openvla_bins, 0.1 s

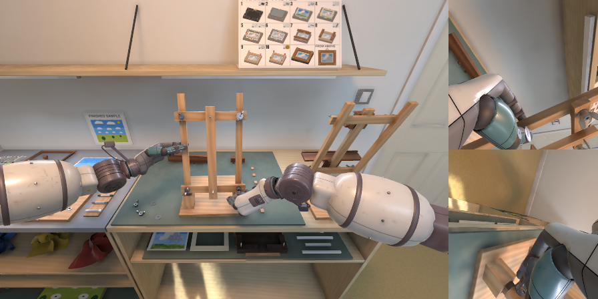R 54 171 675, -26 1 96, -81 54 -22, 0, tips 29 55 100, 26 61 154, 9 55 93. L -154 -11 667, 98 -21 -5, 0 25 -97, 1, tips 22 -43 153, 24 -74 155, 9 -56 78. Base. Head 0 30. Camera 1445, 0 -87 -50

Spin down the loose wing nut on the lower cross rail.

125 124 127 128 128 128 0 128 128 128 128 128 128 128 128 128 128 128 128 128 128 128 0 128 128 128 128 128 128 128 128 128 128 128 128 128 128
